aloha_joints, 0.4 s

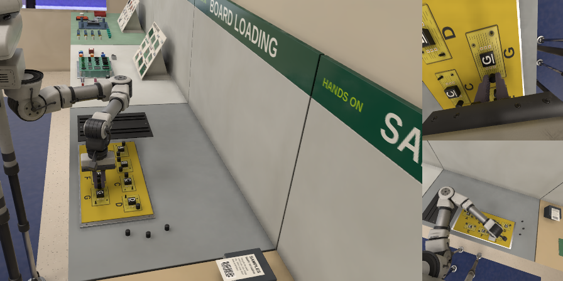R joints -25 90 91 139 90 89 -24, 466 -223 883, 0 0 -100, -100 0 0, 14. Torso joints 629. Base. Camera 439 -1419 1729, 30 82 -48, 95 -29 9
[-0.436, 1.574, 1.581, 2.427, 1.573, 1.562, -0.422, 0.12, 0.629, 0.000, 0.000, 0.000]

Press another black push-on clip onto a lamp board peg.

[-0.434, 1.570, 1.594, 2.424, 1.586, 1.556, -0.422, 0.00, 0.628, 0.000, 0.000, 0.000]
